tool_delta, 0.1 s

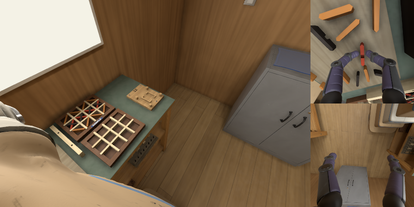R 451 347 -60, 0 100 0, -85 0 52, 126, tips 0 -74 146, 0 74 147. L -550 654 118, 1 100 0, -53 1 85, 16, tips 0 16 146, 0 -16 146. Base. Head 31 49. Camera 690, 0 75 66, 100 0 0

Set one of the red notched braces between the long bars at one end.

R500500500500500500500 L500500504500500500492t500495500i500503500 B500500500
